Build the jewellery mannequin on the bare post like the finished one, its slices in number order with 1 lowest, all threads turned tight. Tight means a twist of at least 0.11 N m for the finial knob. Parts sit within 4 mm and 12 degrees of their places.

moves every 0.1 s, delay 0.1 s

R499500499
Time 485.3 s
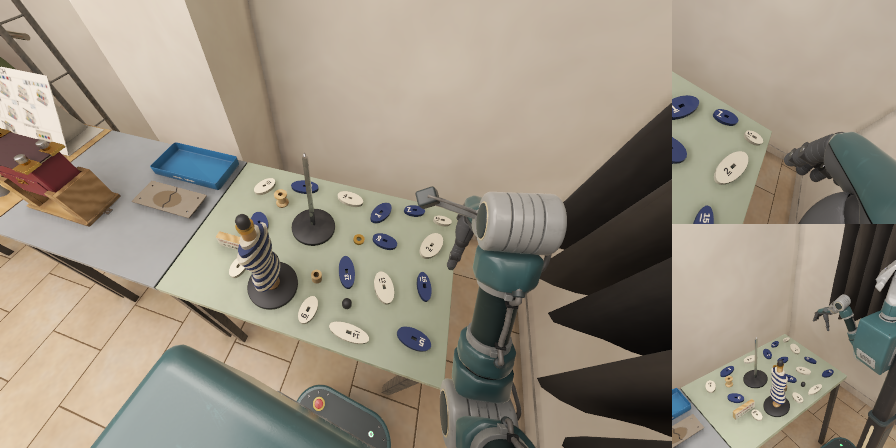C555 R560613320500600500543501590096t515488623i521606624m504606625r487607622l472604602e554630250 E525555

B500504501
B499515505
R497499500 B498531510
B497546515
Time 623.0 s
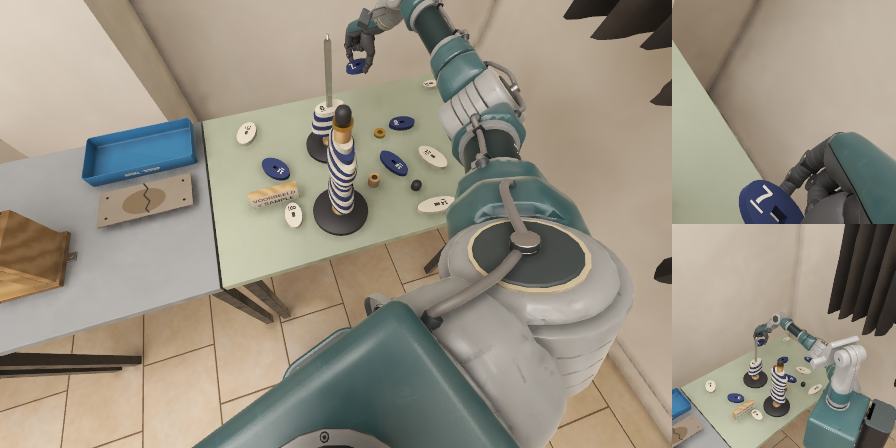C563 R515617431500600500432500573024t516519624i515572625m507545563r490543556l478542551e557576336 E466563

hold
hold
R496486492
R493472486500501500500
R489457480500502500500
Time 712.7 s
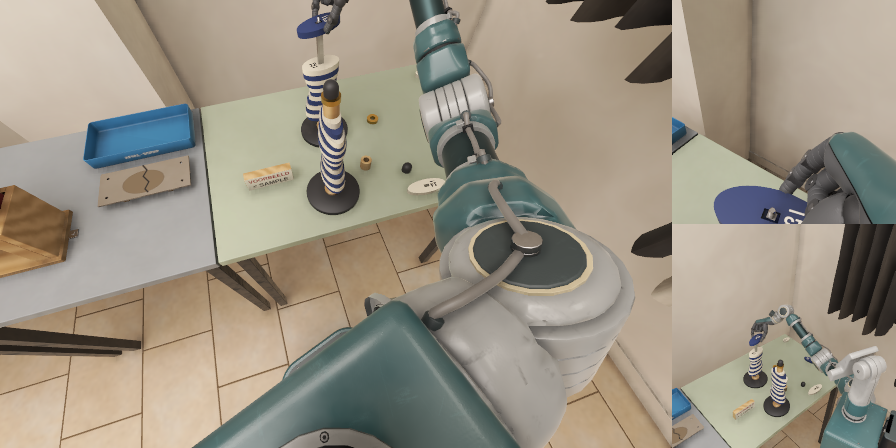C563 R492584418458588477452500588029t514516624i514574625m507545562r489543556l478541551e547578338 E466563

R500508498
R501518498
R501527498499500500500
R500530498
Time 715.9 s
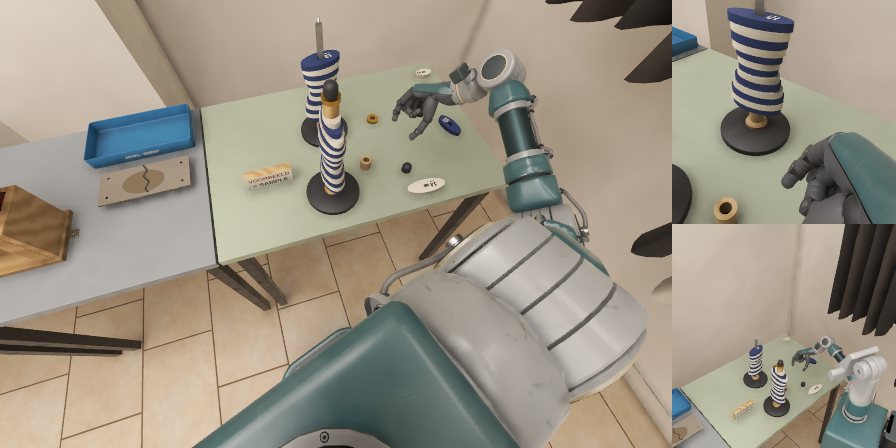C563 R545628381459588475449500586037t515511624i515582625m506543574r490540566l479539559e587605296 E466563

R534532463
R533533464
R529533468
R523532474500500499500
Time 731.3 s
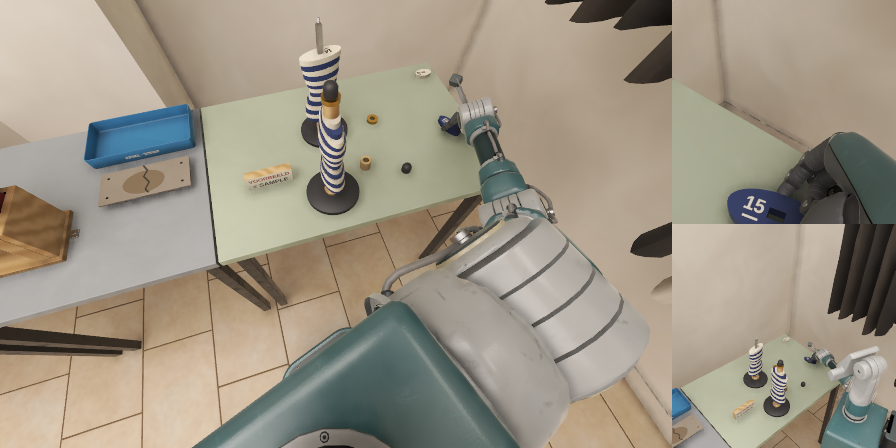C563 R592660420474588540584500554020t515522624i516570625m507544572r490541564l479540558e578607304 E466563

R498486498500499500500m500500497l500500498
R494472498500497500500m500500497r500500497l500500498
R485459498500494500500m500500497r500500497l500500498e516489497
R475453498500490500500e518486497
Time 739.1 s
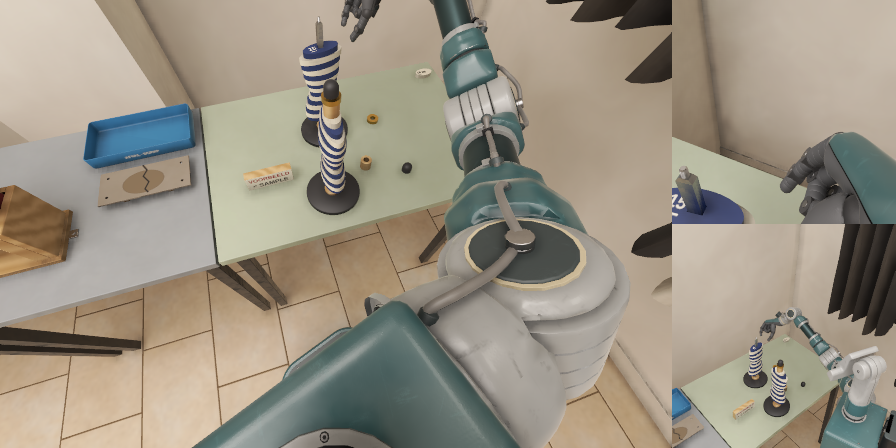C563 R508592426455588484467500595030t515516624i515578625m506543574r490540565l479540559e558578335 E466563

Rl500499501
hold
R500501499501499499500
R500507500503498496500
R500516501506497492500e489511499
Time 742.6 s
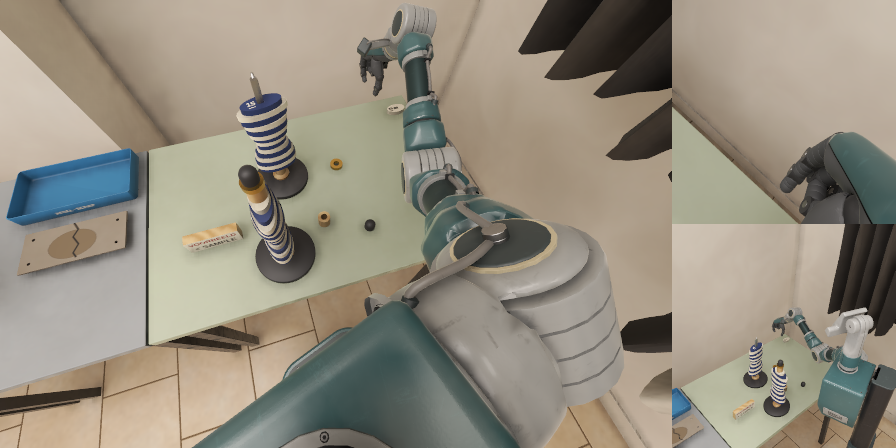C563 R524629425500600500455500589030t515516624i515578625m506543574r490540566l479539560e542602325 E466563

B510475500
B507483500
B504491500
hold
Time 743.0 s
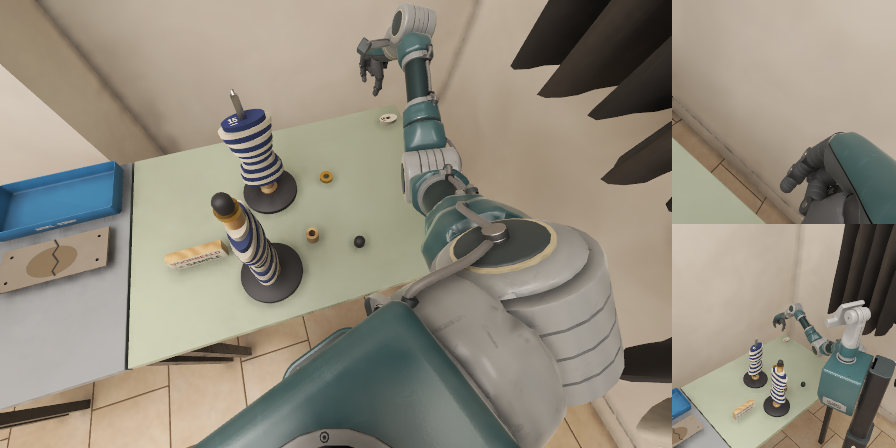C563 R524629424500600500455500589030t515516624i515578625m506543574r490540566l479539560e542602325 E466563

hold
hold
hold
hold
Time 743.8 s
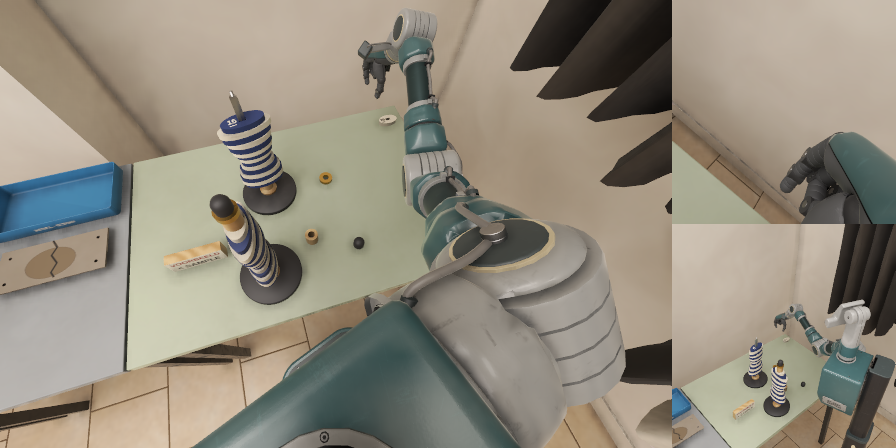C563 R528632424499600500464500593030t515516624i515578625m506543574r490540566l479539560e544605323 E466563

R527530497500518499500
R524526497500516499500
R518523497501513499500
R513523498501509500500
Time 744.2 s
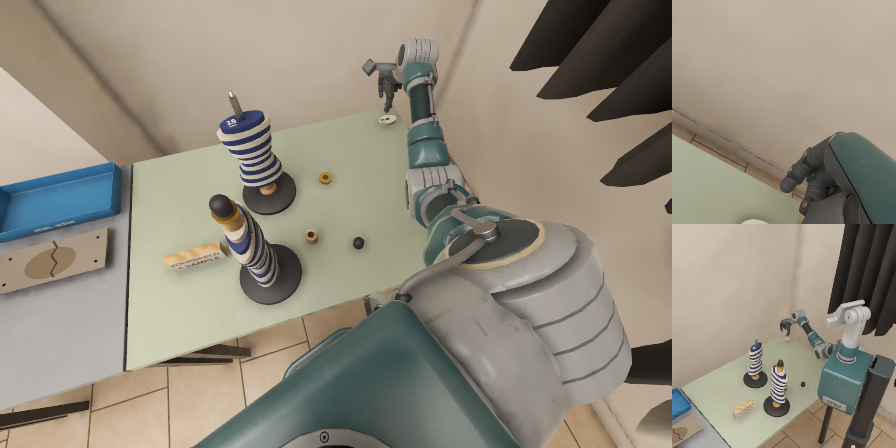C563 R538643424500600500485500599030t515516624i515578625m506543574r490540566l479539560e545608320 E466563

R507521498500505500500
R503516498
R500508498
R500503498
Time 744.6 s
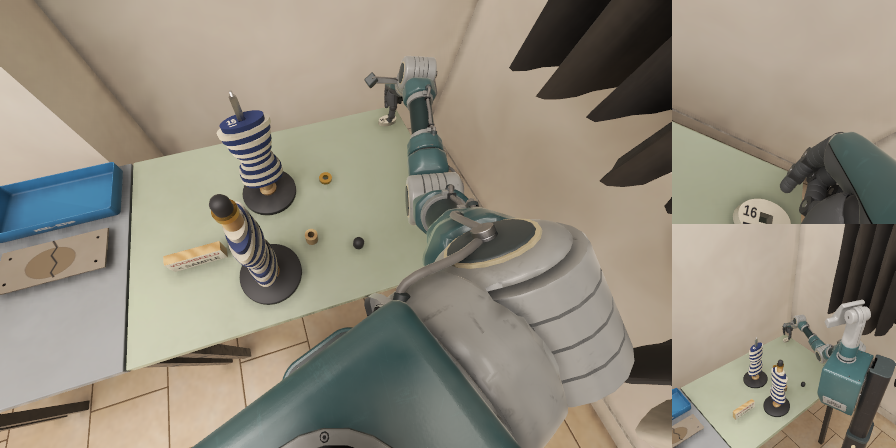C563 R541651424500600500493500600030t515516624i515578625m506543574r490540566l479539560e545610318 E466563

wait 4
R499498499
hold
hold
hold
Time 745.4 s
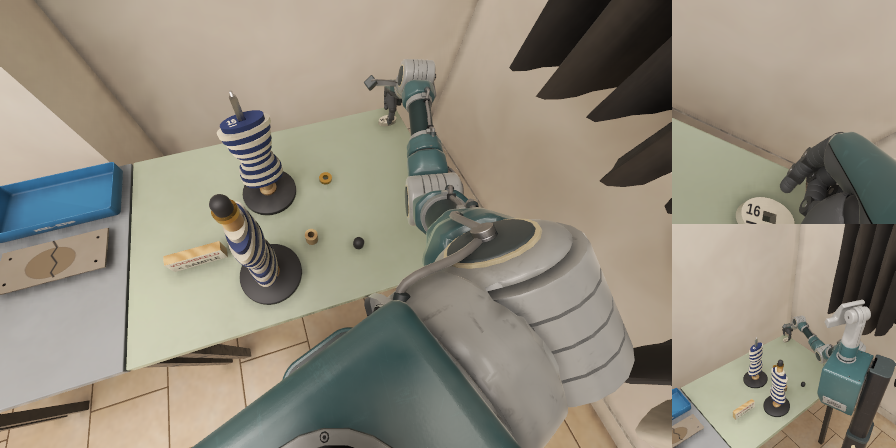C563 R541652424500600500493500600030t515516624i515578625m506543574r490540566l479539560e545610318 E466563

R502507502
R504515505t500503500i500497500
R504517504t500505500i500495500
R501513501i500495500
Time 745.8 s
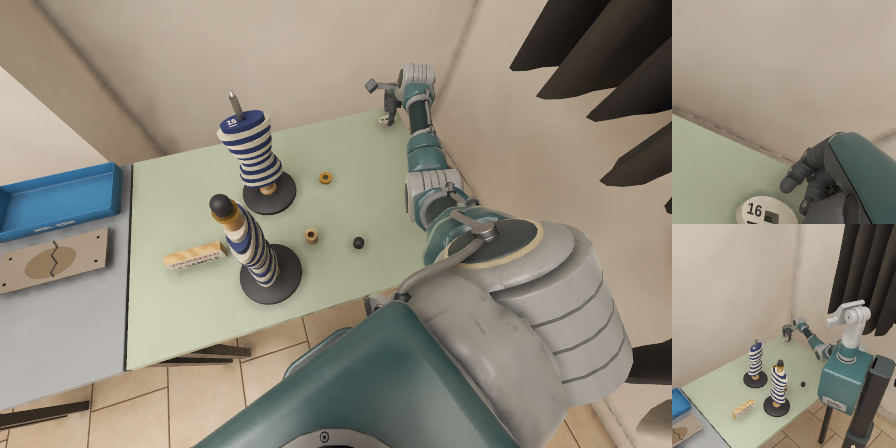C563 R542656426500600500493500600028t515517624i515577625m506543574r490540566l479539560e545609319 E466563

R500508498t500504500i500495500
R499503498t500504500i500495500
Ri500495500
Rt500504500i500495500
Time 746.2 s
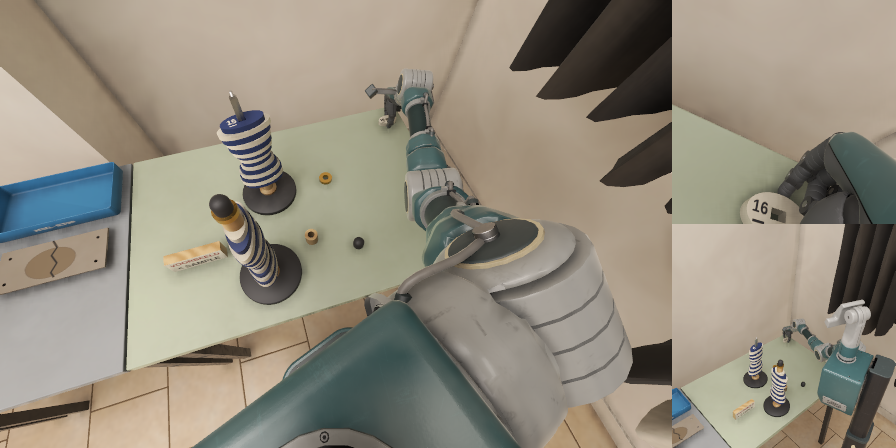C563 R542660426500600500493500600020t515522624i515571626m506543574r490540566l479539560e545609320 E466563

Ri500496499l500500499
Rt500511498i501489497m500500498r500500498l500501498
Rt501518496i502482495m500500497r500500497l501500497
Rt502520495i503481495m500500497l501501497
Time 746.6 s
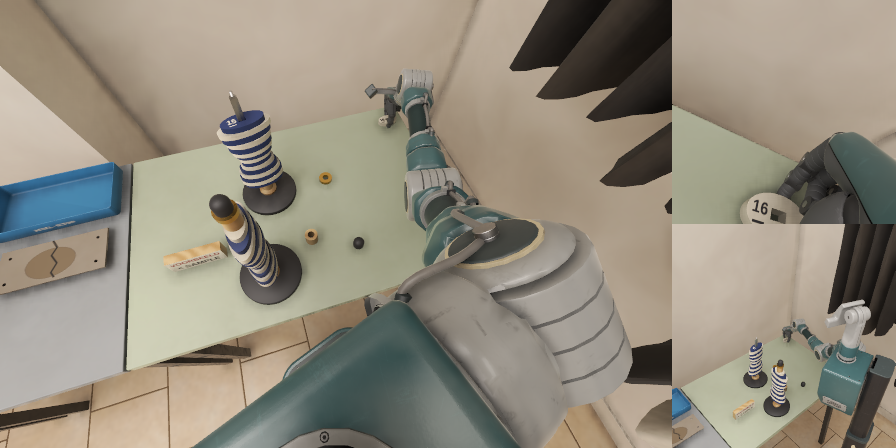C563 R542660426500600500493500600018t515523624i515569625m506543573r490540565l478539559e545609319 E466563

R500497498t502521494i503480494m500500497r500500497
R499486498m500500497r500500497l501500497
R496473496m500500497l500500498
R488463490m500500497r500500497l500500498
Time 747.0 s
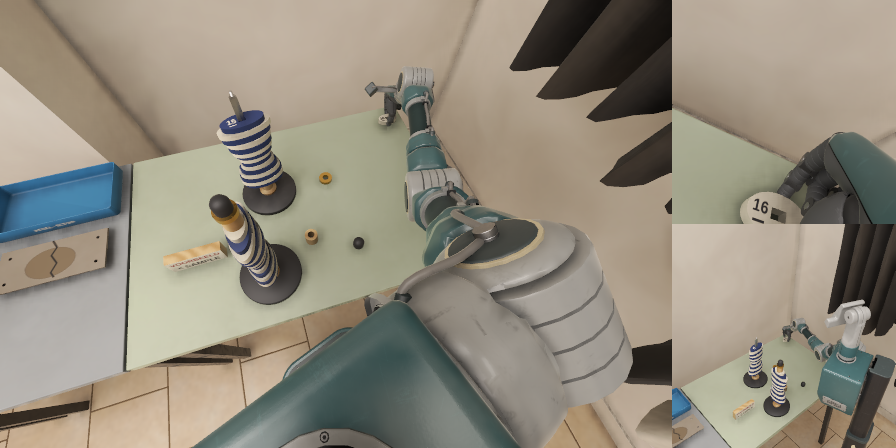C563 R542657426500600500493500600017t515524624i515569625m506543569r490540561l479540555e545609319 E466563

R479463482m500500497l500500498
R468466475m500500497r500501497l500501498
R461470470
R457472467m500501497r499501498l500501498
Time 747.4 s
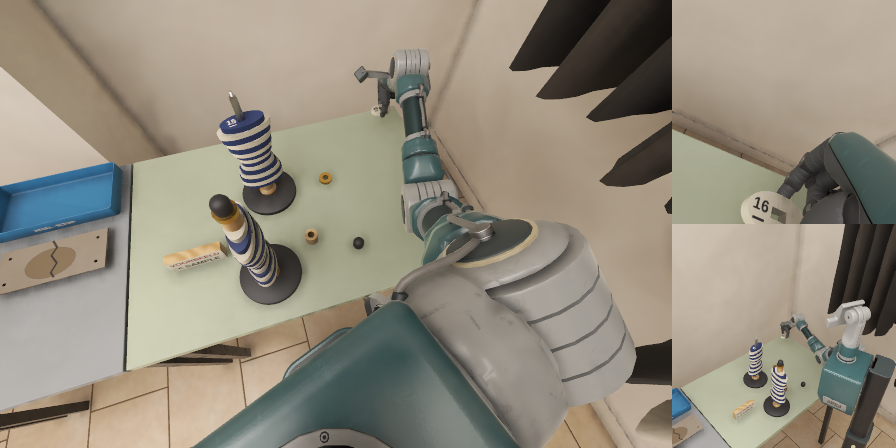C563 R530641417500600500493500600017t515524624i515568625m506543565r491541558l479540553e543615314 E466563

R458472467
R461474469e481509491
R465477472m500501499r500501499l500501499
R473483479
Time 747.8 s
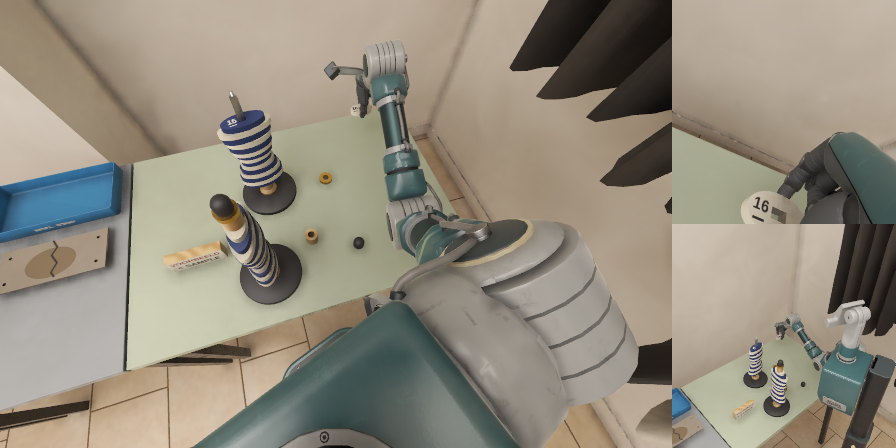C563 R515631405500600500494500600017t515524624i515568625m506545563r490541557l478541551e536619309 E466563

R481488485
R490494492
hold
hold
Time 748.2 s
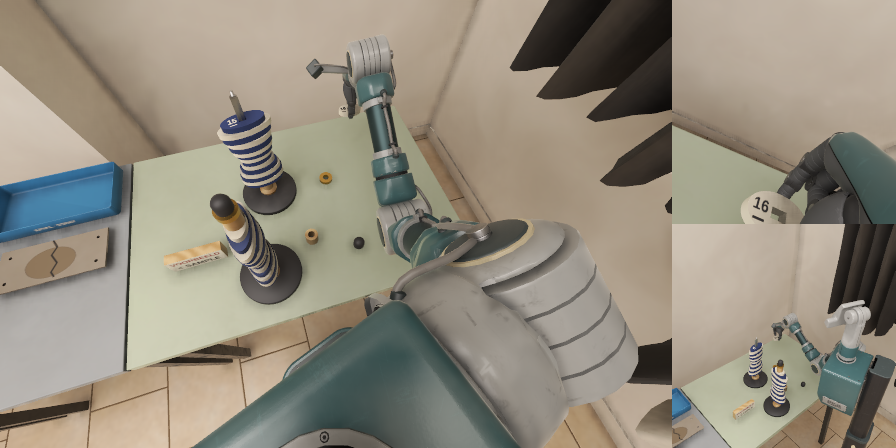C563 R510628401500600500493500600018t515524624i515568625m506545563r490542556l478542551e533620308 E466563

hold
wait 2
R498496499
R492488499e507494508
R485479498500499500500e514488515
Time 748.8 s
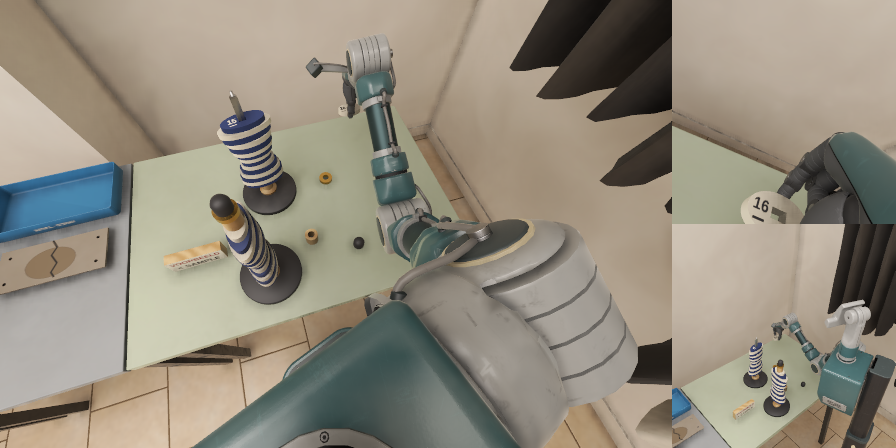C563 R509626401500600500493500600018t515524624i515568625m506545563r490542556l478542551e534619309 E466563

R479473495500498500500e521482520
R474472490500498500500e525479521
R474477485500498500500e529478519
R477485481e531480515
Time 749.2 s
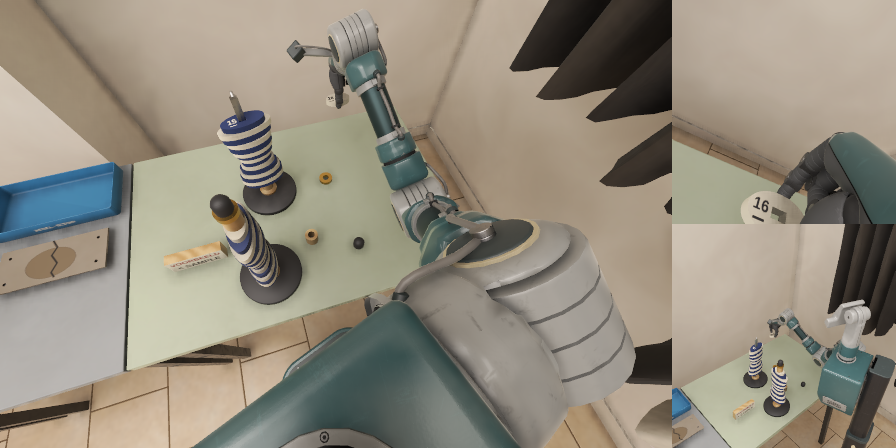C563 R500618399500600500491500600018t515524624i515568625m506545563r490542556l478542551e541614315 E466563

R483493479e530482510
R490499481e525487506
R495501487e516492503
Re507497501
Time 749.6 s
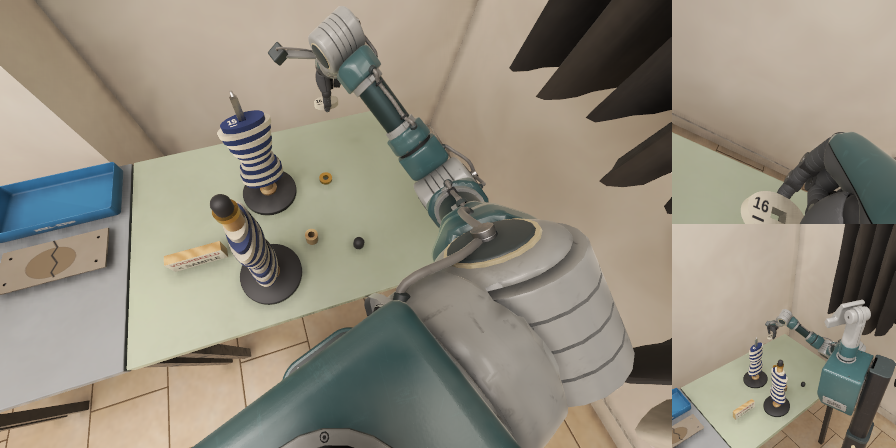C563 R495615392500600500491500600018t515524624i515568625m506545563r490542556l478542551e552606320 E466563

hold
hold
R500499498
hold
R500496498e501496500
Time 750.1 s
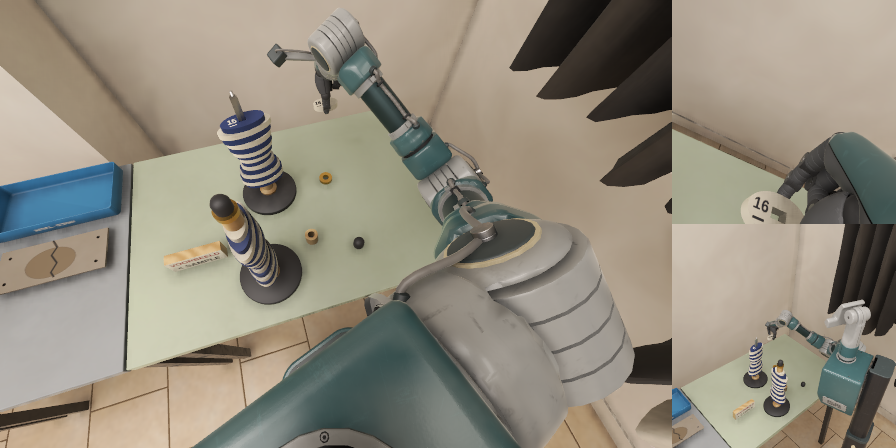C563 R494615391500600500490500600018t515524624i515568625m506545563r490542556l478542551e554605320 E466563

R500491499e500491500
R500484499e500485500
R500479499e500480500
R500474499e500476501
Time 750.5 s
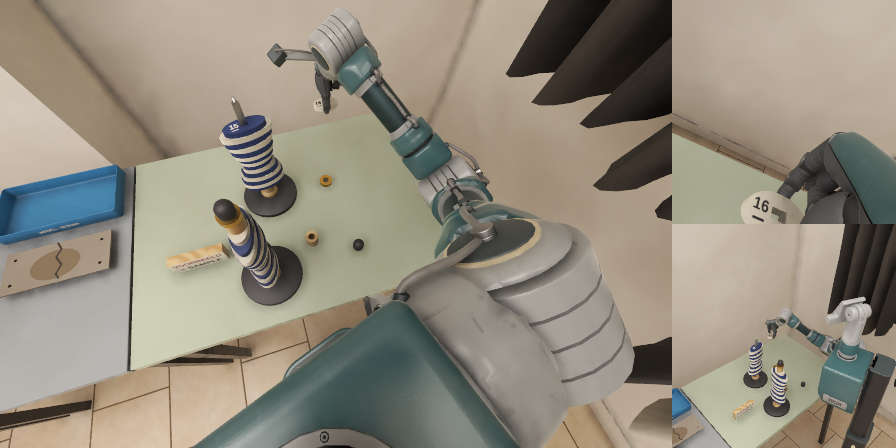C563 R494615391500600500490500600018t515524624i515568625m506545563r490542556l478542551e554606320 E466563

R500471498e499474502
R499472498e499475502
R499474499e500476501
R500477499e500477500
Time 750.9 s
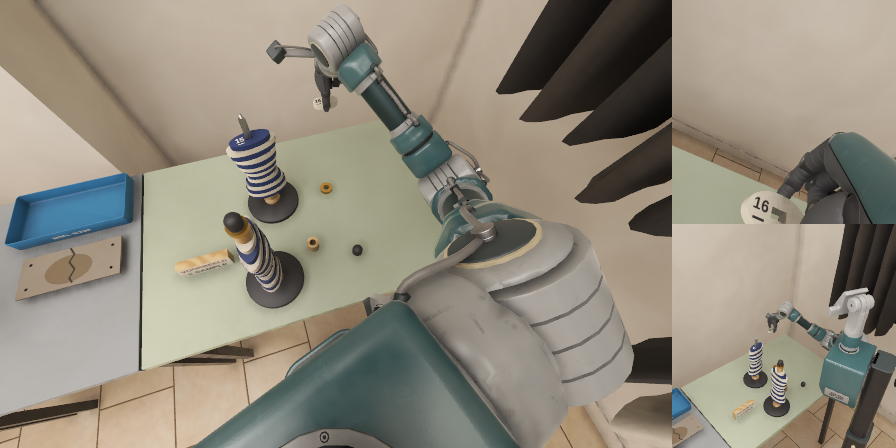C563 R494614391500600500490500600018t515524624i515568625m506545563r490542556l478542551e554606321 E466563

R500477499e501477500
R500477498e500478500
R500477498e500478500
R499477498e500478500
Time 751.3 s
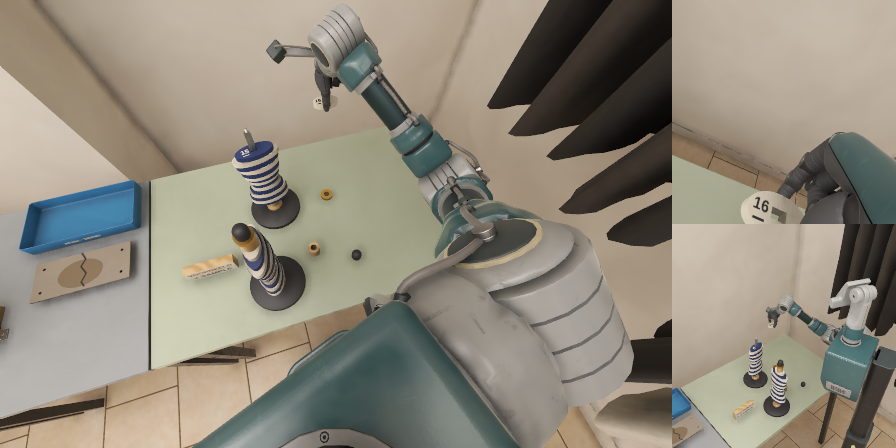C563 R494614391500600500490500600018t515524624i515568625m506545563r490542556l478542551e554606321 E466563

R499477498e500477500
R500477499e500477500
R500477499e501477500
R500477498e500477500
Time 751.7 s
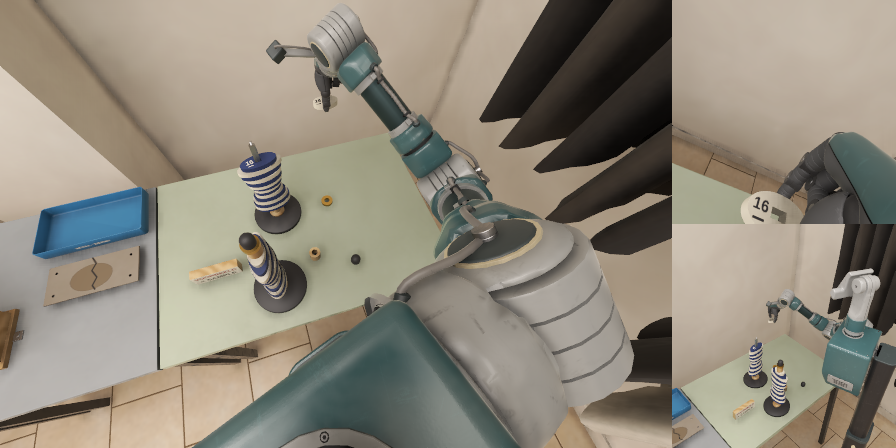C563 R494614391500600500490500600018t515524624i515568625m506545563r490542556l478542551e553606321 E466563

R500476498e500477500
R500476498e500477500
R499477499e500477500
R499478499e501477500
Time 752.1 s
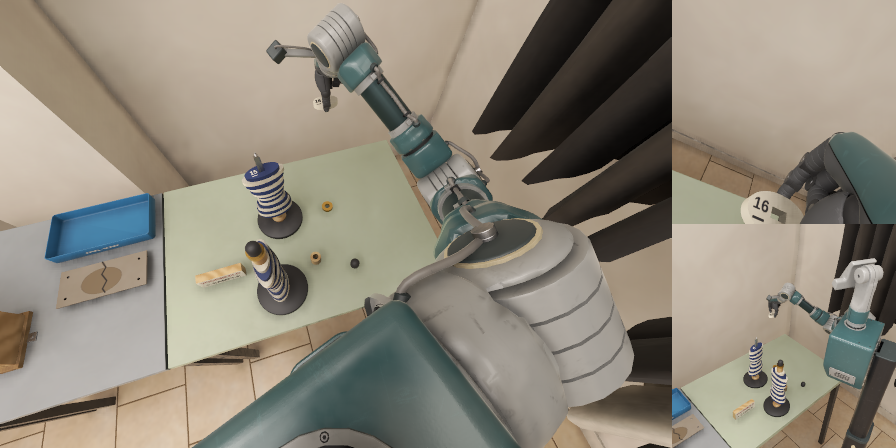C563 R494614391500600500490500600018t515524624i515568625m506545563r490542556l478542551e554606321 E466563

R500481498e501479499
R500486498e502483498
R500492498e501490498
hold
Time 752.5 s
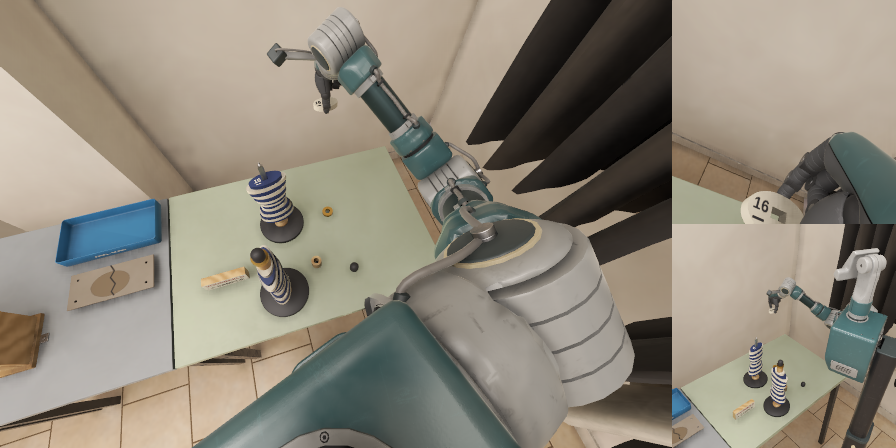C563 R494615391500600500490500600018t515524624i515568625m506545563r490542556l478542551e554606320 E466563

hold
hold
hold
R488500489500499500500
R476502478500498500500
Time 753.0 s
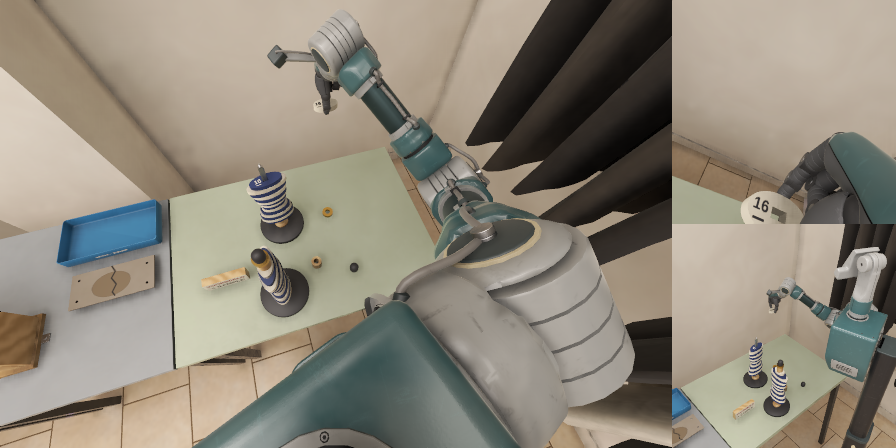C563 R494616391500600500490500600018t515524624i515568625m506545563r490542556l478542551e553606320 E466563

R463504468500496500500
R457504464500495500500
R454506462500495500500
R454508462500496500500
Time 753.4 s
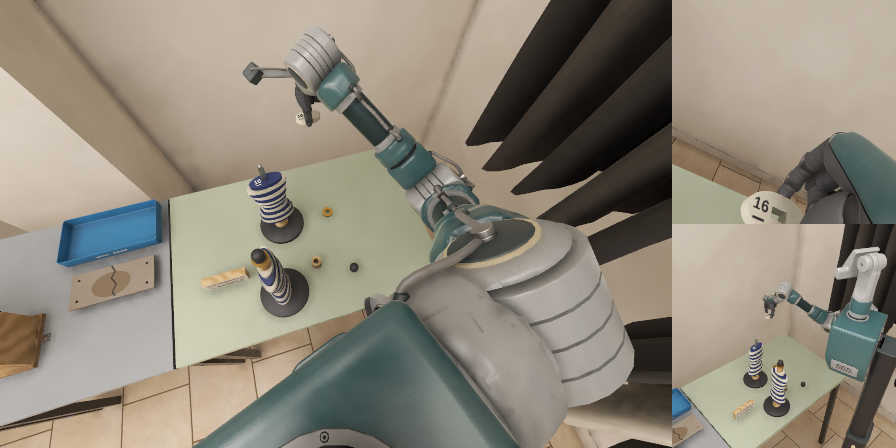C563 R482618380500600500486500599018t515524624i515568625m506545563r490542556l478542551e547609319 E466563

R455508461500496500500
R456506462500496500500
R460507465500496500500
R467509471500496500500e480506495
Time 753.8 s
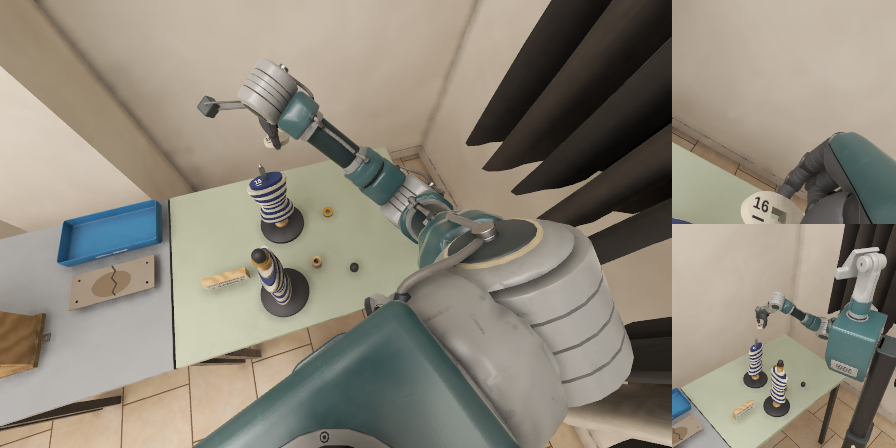C563 R464621365500600500480500598018t515524624i515568625m506545563r490542556l478542551e536614316 E466563

R479513481e491505495
R490515490
R497511496
hold
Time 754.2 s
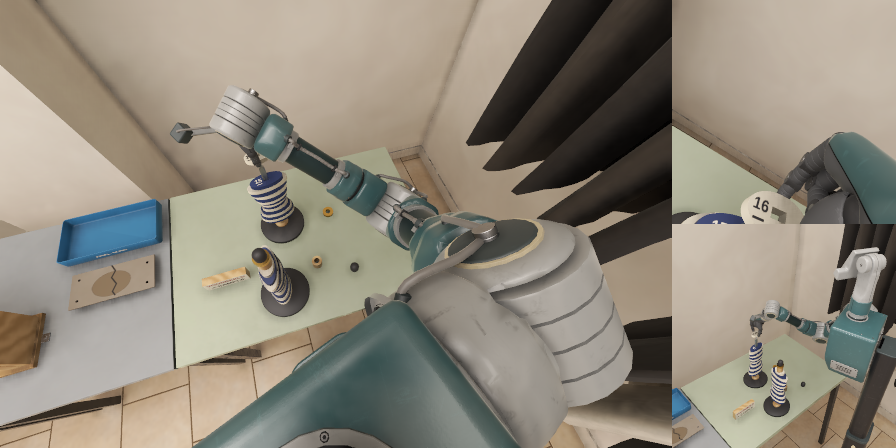C563 R454626357500600500477500597018t515524624i515568625m506545563r490542556l478542551e531616313 E466563

hold
hold
R500500498500498500500
R501502498500493500500
R502503498500492500500
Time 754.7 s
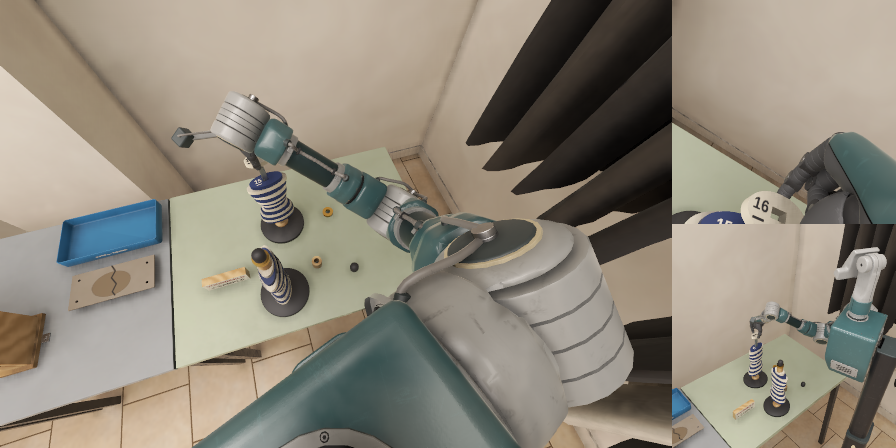C563 R454627357500600499476501597018t515524624i515568625m506545563r490542556l478542551e531616313 E466563

R502504498t501520495r500501500
R501505498
R499505498
R499505499
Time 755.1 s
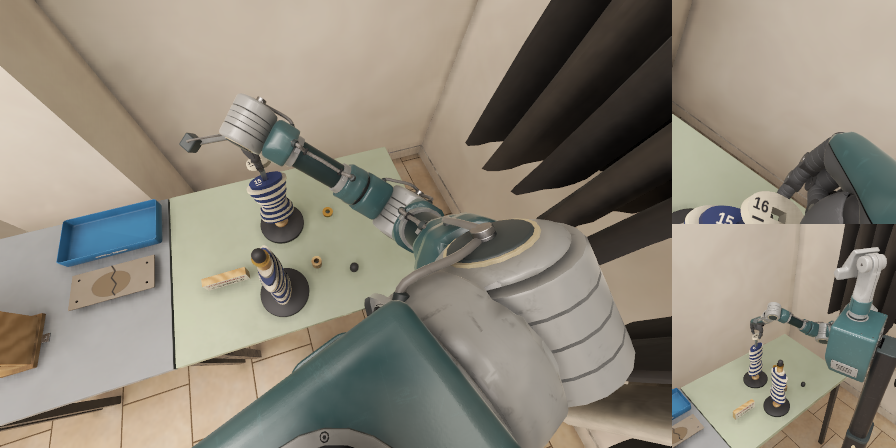C563 R454629357500600499469501595018t515524624i515568625m506545563r490543556l478542551e534617312 E466563

R500505499
R500505499
R500505498
R500505498
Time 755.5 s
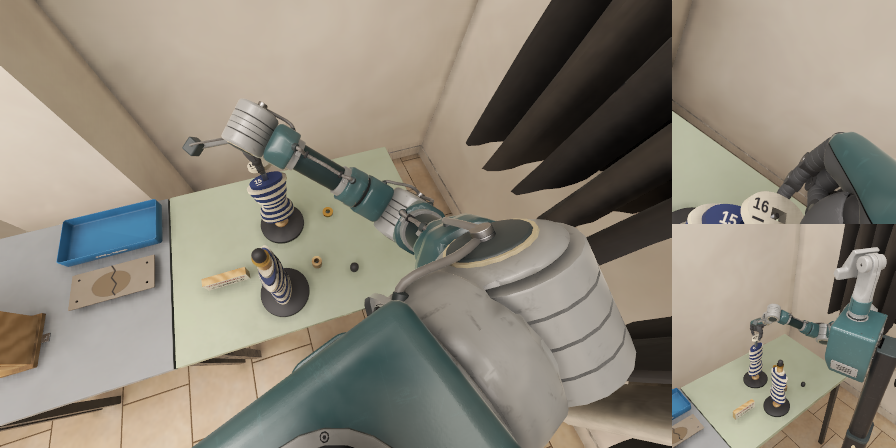C563 R455631357500600499469501595018t515524624i515568625m506545563r490543556l478542551e534617312 E466563

R500505498
R500504498
hold
hold
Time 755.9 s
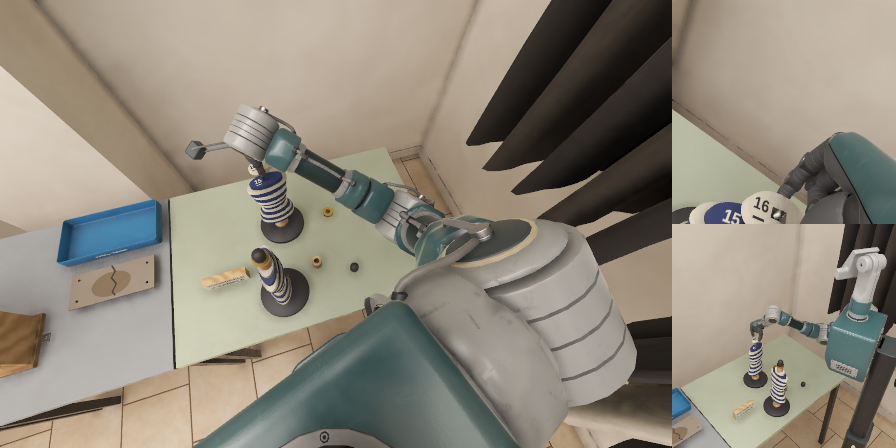C563 R455633357500600499469501595018t515524624i515569625m506545563r490543556l478542551e535618311 E466563

hold
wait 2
R499500498
hold
R500500498
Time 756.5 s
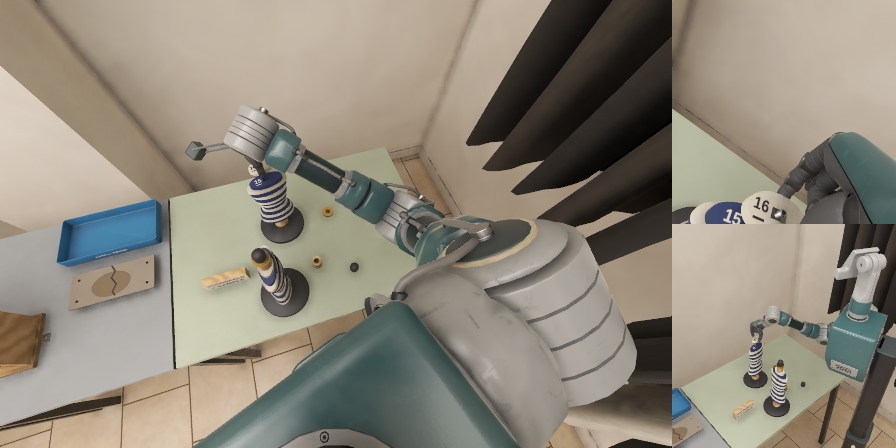C563 R454634357500600499469501595018t515524624i515569625m506545563r490543556l478542551e535618311 E466563

R500500498
hold
R500500498500500501500
R500502498499500504500
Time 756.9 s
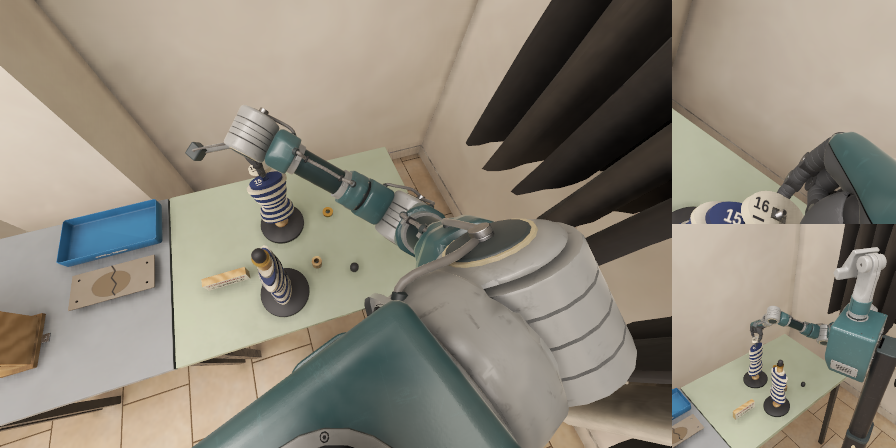C563 R454634357500600499469501595018t515524624i515569625m506545563r490543556l478542551e535618310 E466563

R501505498497500509500
R503509499496500514500
R503513499495500517500
R503514499494500519500
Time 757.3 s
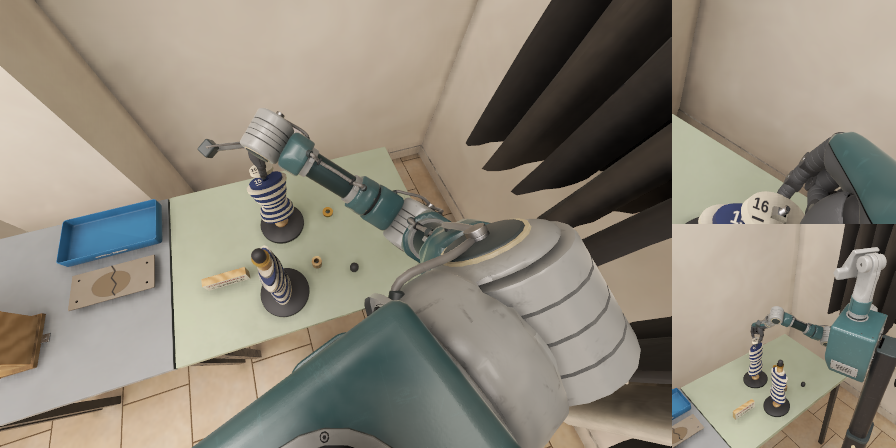C563 R455636357486599495469500595018t515524624i515569625m506545563r490543556l478542551e539620307 E466563

R503514500494500519500
R503513500495500518500
R502511499496500515500
R501509499497500511500
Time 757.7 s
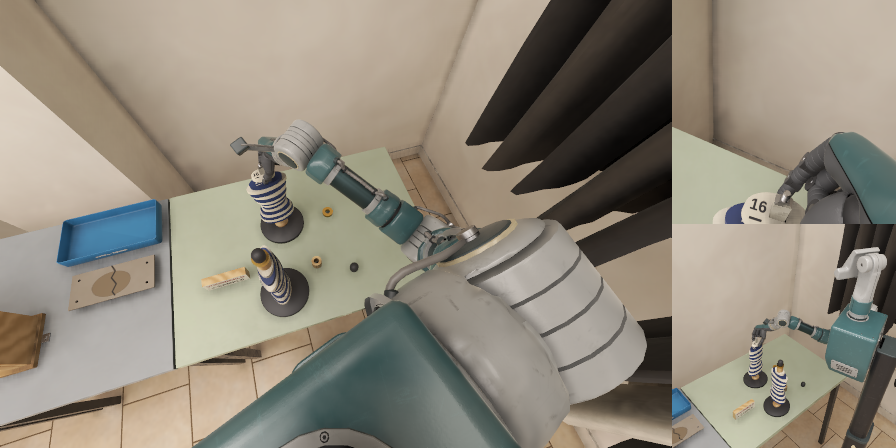C563 R455642357459590487469500595018t515524624i515569625m506545563r490543556l478542551e549624298 E466563

R501508499498500506500t501515496i502485496
R500506499t501505499i501495499
R500503498t500499500i500501500
R499501498t500499500i500501500
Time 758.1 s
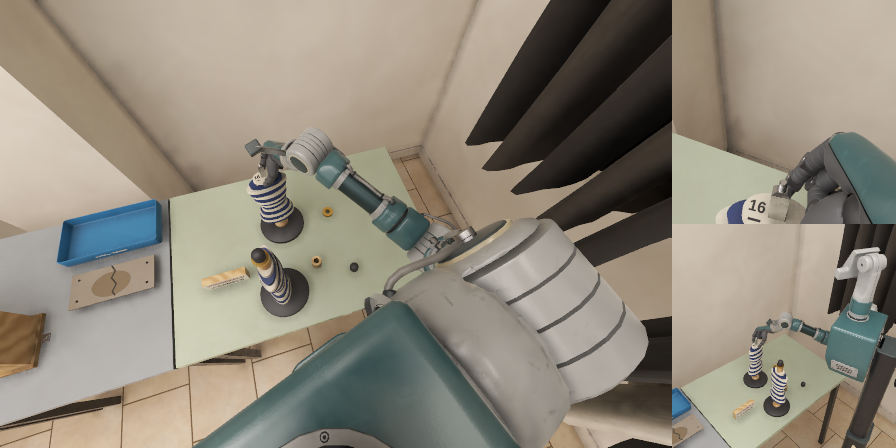C563 R455644357455588485469500595019t515523624i515569625m506545563r490543556l478542551e551625296 E466563

Rt500498500i500502500
Rt500498500i500502500
R500499499t500496500i500503500
Rt500497500m500500501r500500501l500500501
Rm500499505r500499502l500498504
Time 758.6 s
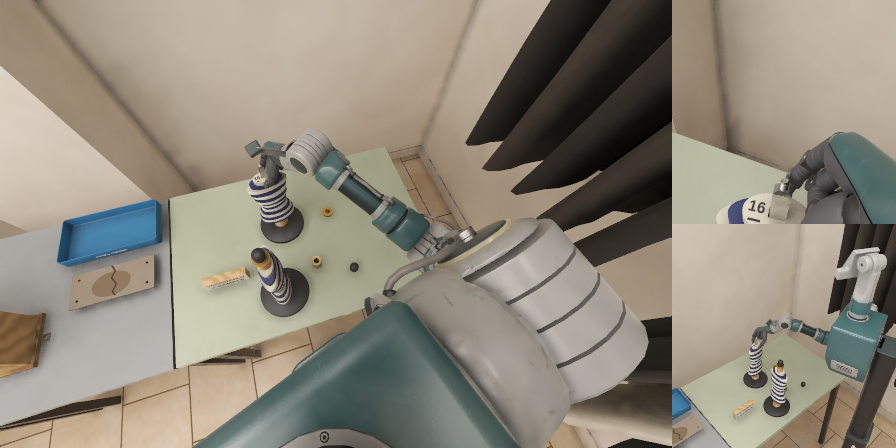C563 R455645357455588485469500595024t514520624i515573625m506545563r490543556l478542551e551625296 E466563

Rm500498507r500498506l500499503
R500499500m500498508r500499504l501498505
Rm500500506l500500503
Rm500500504r500500502l500500503
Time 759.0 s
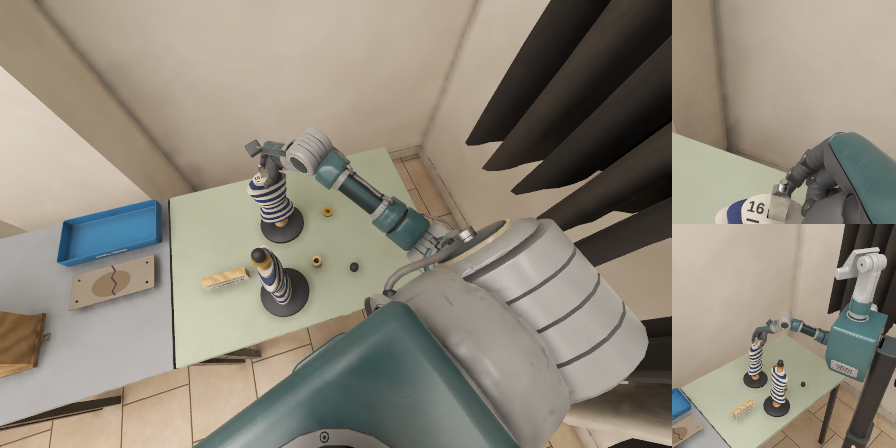C563 R455645358455588485469500595025t514519624i515574625m506543571r490541561l478540555e551625296 E466563

Rl500500502
Rm500500502r500500502
R506496501t501498500i500502500r500500502l501500501
R516491506500498500500r500500502l501500501
R525489512500493500500
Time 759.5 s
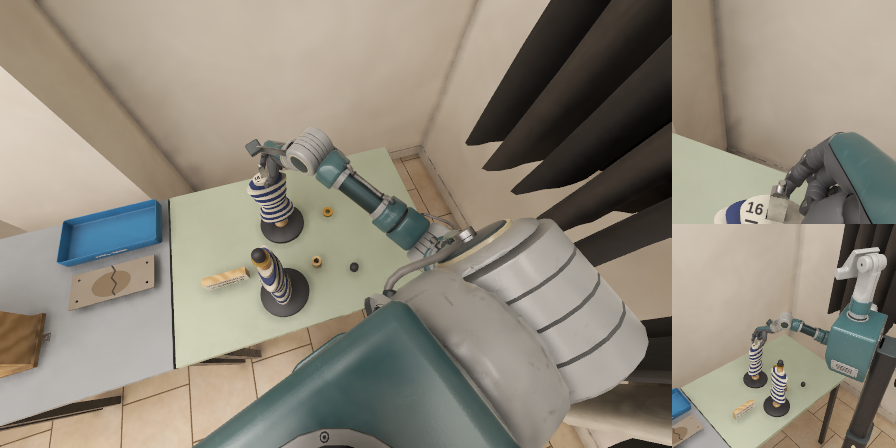C563 R456644358455588485469500595025t515519624i515575625m506543574r490541563l478540558e551625297 E466563

R529492516500487500500r500499501l500499501
R529499518500482500500r500499501
R526507517500477500500r500499501
R523516512500474500500
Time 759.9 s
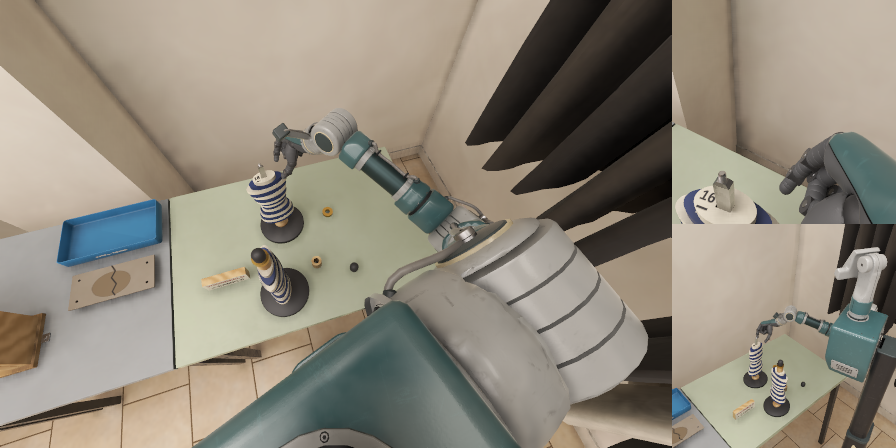C563 R466642364458588478454500589028t515517624i515576625m506543574r490540565l479539559e561618303 E466563

R522525503500473500500
R520533491500475501500
R519539480501477501500
R516542471501479500500
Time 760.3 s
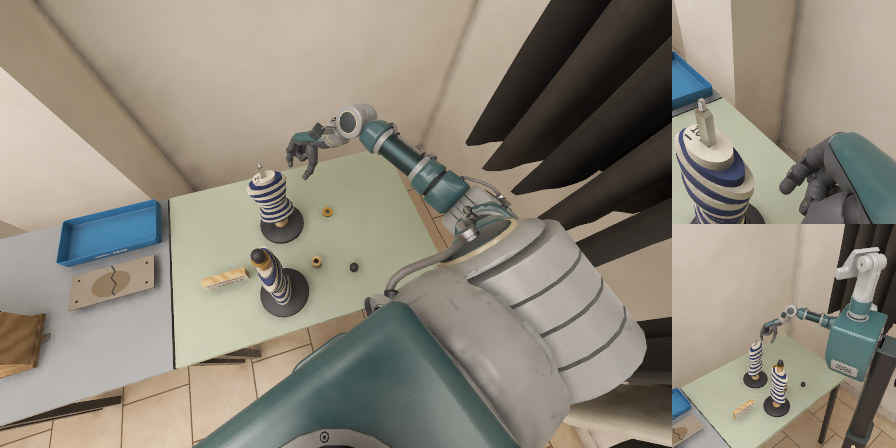C563 R476651366468588464425501567028t515517624i515576625m506543574r490540566l478539559e566611308 E466563

R513542465500481500500
R510539462500484500500
R509537460500486500500
R507535458500488500500
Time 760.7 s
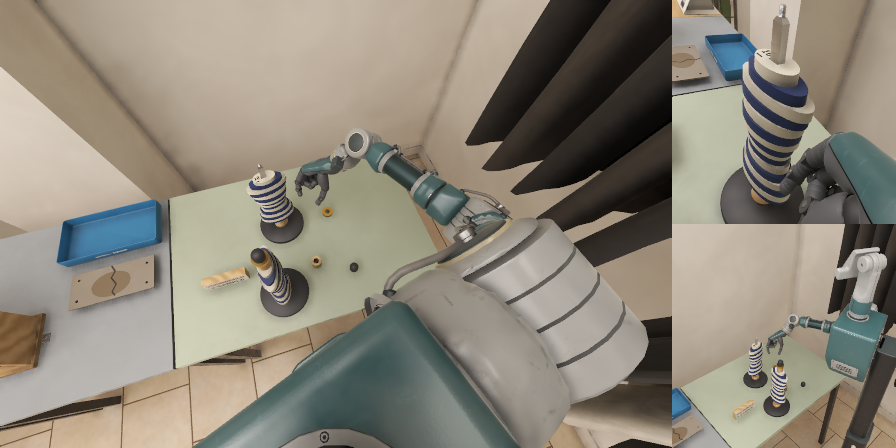C563 R482668353478588457410500544028t515517624i515576625m506543574r490540566l478539559e567615303 E466563

R504535456500489500500
R503534456500490500500
R502534456500491500500
R502534460500492499500
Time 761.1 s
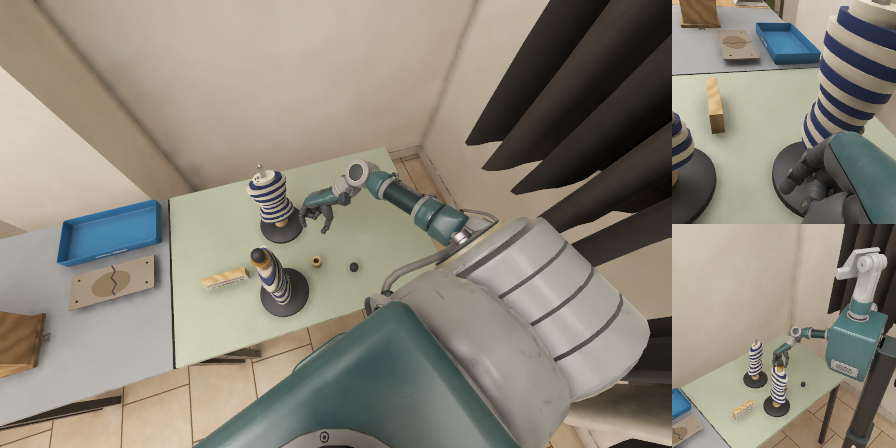C563 R485682336485587454404500530028t515517624i515576625m506543574r490540566l478539559e568619296 E466563

R501533467501494499500
R500529478501496500500
R500524487500498500500
R500515495500499500500
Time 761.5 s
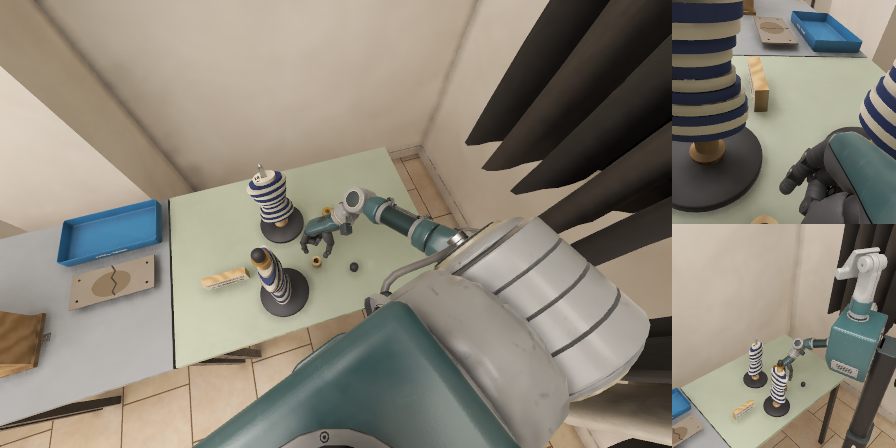C563 R486696323490588453402500521028t515517624i515576625m506543574r490540566l478539559e567622290 E466563

R500506498
hold
hold
R499508498
